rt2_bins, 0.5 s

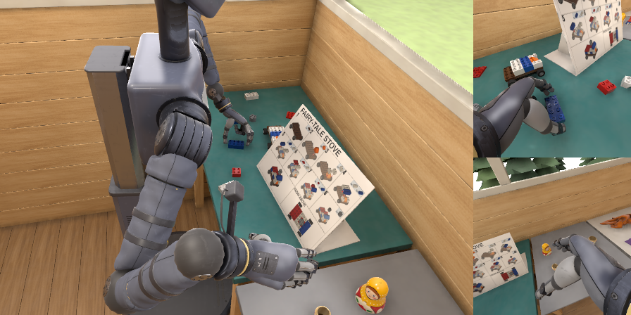R 259 -441 1143, 30 64 -71, 90 -43 0, 96, tips 15 -12 123, 21 106 124, 4 106 125, -13 107 122, -28 104 102. L 254 290 805, -9 -52 -85, -99 16 0, 76, tips 15 -2 125, 24 -93 126, 7 -93 125, -10 -41 66, -22 -39 59. Base. Camera 107 -822 1723, 10 74 -67, 99 -9 5

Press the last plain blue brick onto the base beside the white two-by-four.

0 128 128 128 128 128 128 0 128 128 128 128 128 128 128 128 128 128 128 128 128 128 128 128 128 123 128 128 128 74 128 124 128 128 130 128 128 131 128 128 129 128 129 128 128 128 128 128
